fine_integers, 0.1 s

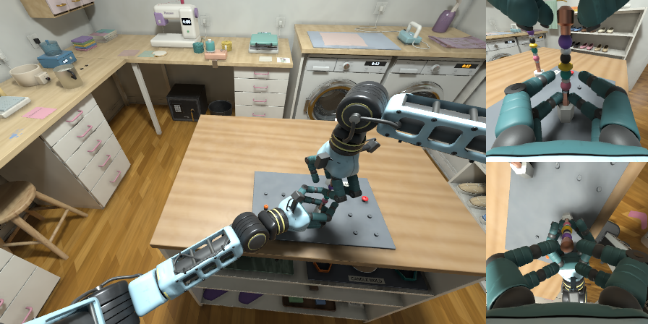R 461 -164 151, 0 0 -100, -91 -41 0, 21, tips 19 -19 109, 19 19 109, -19 19 109, -19 -19 109. L 466 -180 82, 50 -86 -11, -87 -50 0, 32, tips 19 24 131, 19 -24 131, -19 -13 129, -19 9 128. Base. Camera 134 6 562, 69 6 -72, 9 -100 0
46098,-16377,15074,26374,-17046,-1,2133,1857,-1878,10897,1857,1875,10871,-1857,1874,10910,-1857,-1855,10902,46563,-18003,8218,16800,-9732,15111,3181,1857,2375,13147,1857,-2426,13141,-1857,-1288,12943,-1857,917,12767,0,0,0

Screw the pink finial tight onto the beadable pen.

45222,-17144,15112,30369,-8010,-13,2106,1857,-1862,10889,1857,1863,10877,-1857,1848,10914,-1857,-1864,10893,46537,-18035,8231,16799,-9729,15105,3173,1857,2368,13100,1857,-2393,13134,-1857,216,12245,-1857,-402,12103,-1,1,1
